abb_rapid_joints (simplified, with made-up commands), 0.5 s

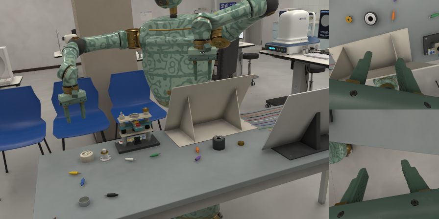R joints 97 48 -107 80 -111 87 -54, 543 -336 145, 1 1 -100, 86 -51 1, 60. L joints 138 47 -125 119 140 -90 -80, 403 219 309, 0 -1 -100, 21 -98 1, 43. Torso joints 356. Base. Camera 1560 471 603, -88 -33 -34, -32 94 -7
T_ROB_R: MoveAbsJ [97.2,48.0,-107.4,79.5,-111.4,86.9,-53.9], v10, fine, tool0;
T_ROB_R: g_MoveTo 59.7;
T_ROB_L: MoveAbsJ [137.7,47.0,-124.7,119.2,139.9,-89.8,-80.4], v10, fine, tool0;
T_ROB_L: g_MoveTo 42.8;
Set_torso [356.0];
Set_base [0.0,0.0,0.0];

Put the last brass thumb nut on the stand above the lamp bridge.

T_ROB_R: MoveAbsJ [97.3,48.0,-107.4,79.7,-111.5,87.0,-53.9], v10, fine, tool0;
T_ROB_L: MoveAbsJ [119.2,63.9,-124.8,123.0,116.5,-86.6,-82.0], v300, fine, tool0;
Set_torso [355.2];
Set_base [0.0,0.1,0.0];
